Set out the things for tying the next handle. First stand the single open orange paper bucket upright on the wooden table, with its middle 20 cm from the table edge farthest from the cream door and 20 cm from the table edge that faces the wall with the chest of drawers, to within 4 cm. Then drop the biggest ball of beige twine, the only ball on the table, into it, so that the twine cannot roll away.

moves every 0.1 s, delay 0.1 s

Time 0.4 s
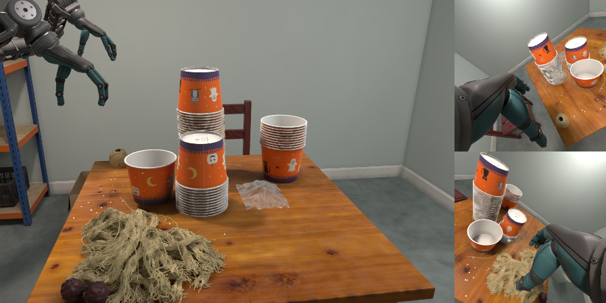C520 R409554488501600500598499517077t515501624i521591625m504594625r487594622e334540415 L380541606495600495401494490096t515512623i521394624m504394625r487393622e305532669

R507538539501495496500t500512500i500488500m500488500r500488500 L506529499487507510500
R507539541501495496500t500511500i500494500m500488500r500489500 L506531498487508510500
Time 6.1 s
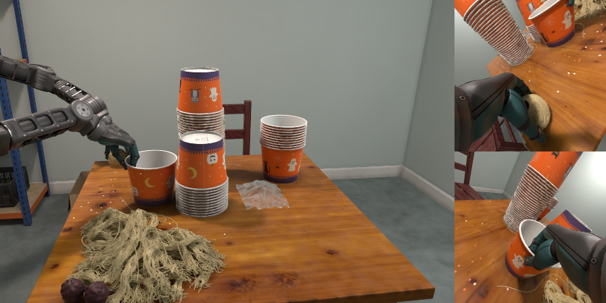C520 R420615533514599505592485536000t516542624i522555626m504551625r488551622e348566440 L393636604500600500403500525071t515502625i521414626m504418626r488420622e300568665

Lt500488501m500504499
Lt500490500i500508500m500507499
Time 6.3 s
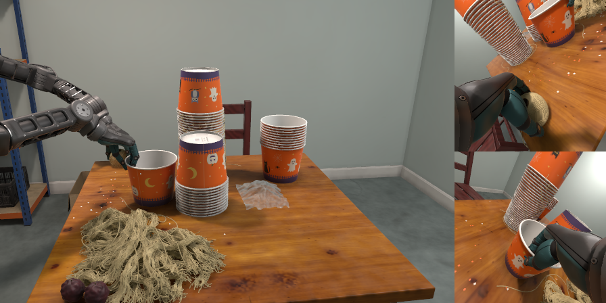C520 R420615533514599505592485536000t516542624i522555626m504551625r488551622e348566440 L393636604500600500403500525066t515496626i521415626m504416625r488419622e300568665

Lr500501500
hold
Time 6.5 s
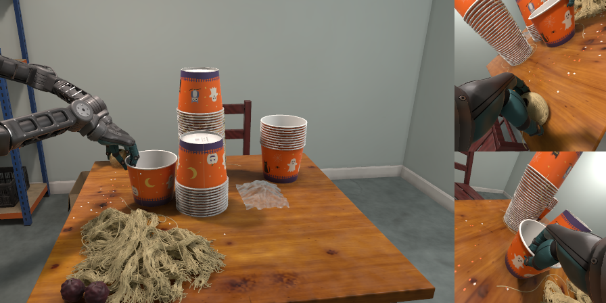C520 R420615533514599505592485536000t516542624i522555626m504551625r488551622e348566440 L393636604500600500403500525064t515497625i521417626m504418625r488419622e300568665

Rt500516494r500497498 Lt501489500i500508499m500506499r500502500
hold
Lt500488500i500508499m500506499r500503500
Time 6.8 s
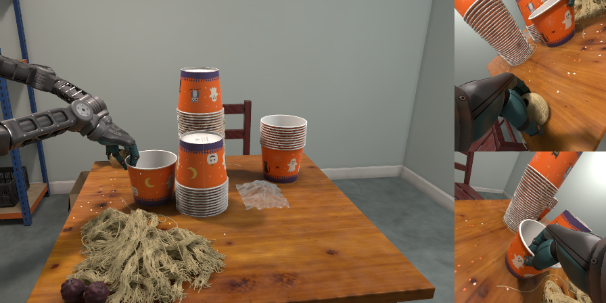C520 R420615533514599505592485536000t516542624i522555626m504551625r488551621e348566440 L393636604500600500403500525062t515496625i521419626m504420625r488420622e300568665

hold
R499497500 L500494500
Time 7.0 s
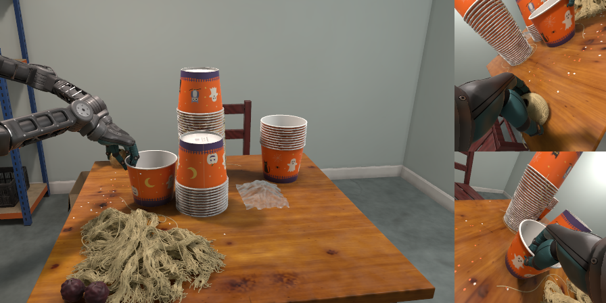C520 R420615533514599505592485536000t516542625i522555626m505551625r487551621e348566440 L393636604500600500403500525060t515495625i521419625m504421625r488422622e300568665

R498492499 L500482500
R497485499 L501468500t501488499i499508499m500506499r500501500
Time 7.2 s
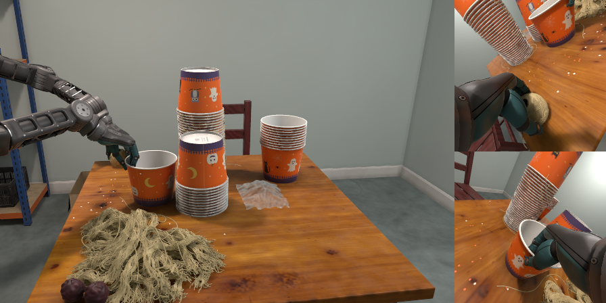C520 R419613533514599505592485535000t516542625i522555626m505551625r487551621e348566440 L393633604500600500403500525060t515495625i521420625m504421625r488423622e300567665

R495480499 L502454500
R493477501501499499500 L504446501499499500500
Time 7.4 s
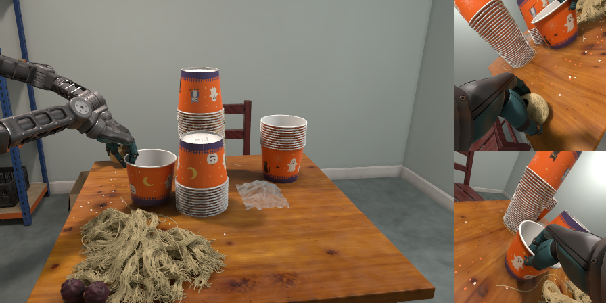C520 R419611533514599505592485535000t516542625i522555626m505551625r487551621e348564439 L393627604500600500403500525059t515494625i521420625m504421625r488423622e299564666

R493477504 L506442501t500486499i500509499m500507499r500503500e506478504
R493477510501498499500 L508443501500499501500
